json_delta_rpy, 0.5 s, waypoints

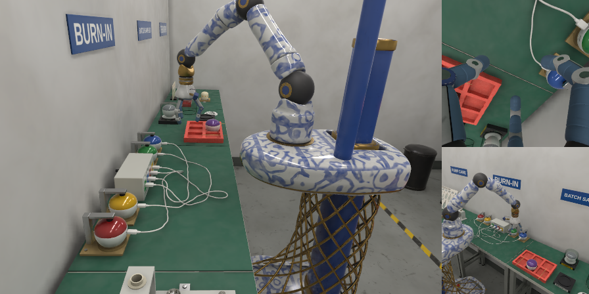R 434 -303 162, 1 1 -100, 100 -1 1, 78, tips 0 -47 147, 41 23 147, -41 24 146. Base. Camera 349 953 535, -5 -93 -37, -100 4 4

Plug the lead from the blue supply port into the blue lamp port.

{"done": true}
